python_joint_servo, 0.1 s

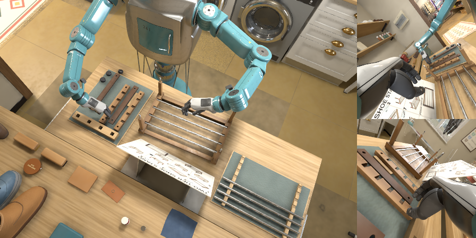R joints 69 15 -57 46 93 -74 -73, 576 -84 68, 0 7 -100, -2 100 7, 32, tips 15 23 125, 21 70 126, 4 70 126. L joints 84 71 -66 84 131 -73 -61, 490 340 282, 10 -28 -95, -33 90 -30, 19, tips 15 -30 124, 21 -64 125, 4 -64 125. Torso joints 344. Base. Camera 993 442 1271, -41 -12 -90, -39 92 5
right.servo_j([1.209, 0.255, -0.990, 0.806, 1.619, -1.300, -1.271])
right.gripper.move(0.032)
right.move_thumb(0.015, 0.023, 0.125)
right.move_index(0.021, 0.070, 0.126)
right.move_middle(0.004, 0.070, 0.126)
left.servo_j([1.461, 1.245, -1.147, 1.461, 2.293, -1.280, -1.060])
left.gripper.move(0.019)
left.move_thumb(0.015, -0.030, 0.124)
left.move_index(0.021, -0.064, 0.125)
left.move_middle(0.004, -0.064, 0.125)
torso.move(0.344)
base.move(0.000, 0.000, 0.000)

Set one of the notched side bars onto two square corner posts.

right.servo_j([1.117, 0.403, -1.011, 1.173, 1.545, -1.230, -0.999])
left.servo_j([1.461, 1.246, -1.147, 1.462, 2.293, -1.280, -1.060])
left.move_thumb(0.015, -0.029, 0.124)
